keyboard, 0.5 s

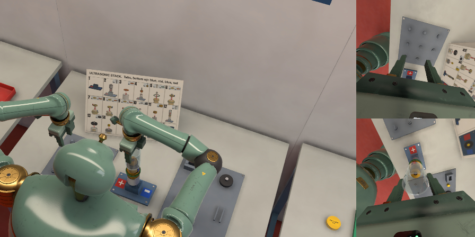R -71 1367 870, 0 100 -1, 41 1 91, 59. L -340 1418 960, 0 100 0, 35 0 94, 50. Base. Camera 1641, 6 79 60, 100 -7 0

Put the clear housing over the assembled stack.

R> d1 f6 s1 x4
